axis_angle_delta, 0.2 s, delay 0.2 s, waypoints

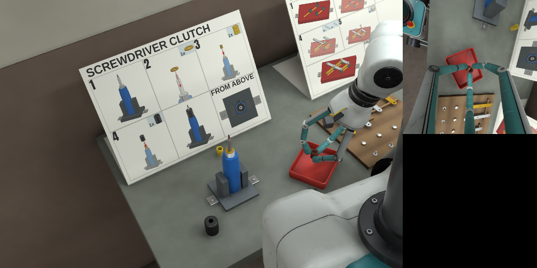R 411 -187 60, 24 27 -93, 96 -22 18, 14, tips 0 -13 199, 11 6 199, -13 7 199. Camera -134 211 816, 68 -17 -71, -34 -93 -10

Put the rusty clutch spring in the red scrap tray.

position: 0.0 -0.3 -3.6; gripper: 0.0; thumb: 0.0 0.4 -0.1; index: -0.3 -0.1 0.0; middle: 0.6 -0.6 -0.2
